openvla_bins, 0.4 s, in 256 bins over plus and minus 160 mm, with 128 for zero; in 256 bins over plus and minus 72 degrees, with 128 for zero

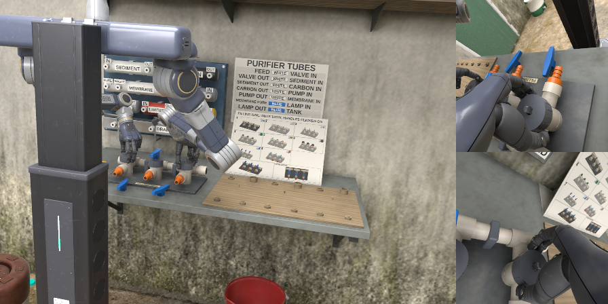R -169 48 1685, -7 97 25, 59 -16 79, 60, tips 14 8 124, 24 84 125, 5 83 125, -10 43 56, -22 42 51. L -413 21 1728, -8 96 26, -55 -26 79, 60, tips 16 -9 124, 24 -84 125, 6 -84 125, -10 -43 56, -22 -42 51. Base. Camera 582, 7 -96 -26

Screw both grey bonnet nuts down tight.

127 129 127 134 48 107 170 129 128 128 128 129 128 129 128 128 128 125 133 128 126 134 127 128 127 134 48 106 171 127 128 128 128 128 128 129 128 128 128 130 134 129 130 131 128 128 128
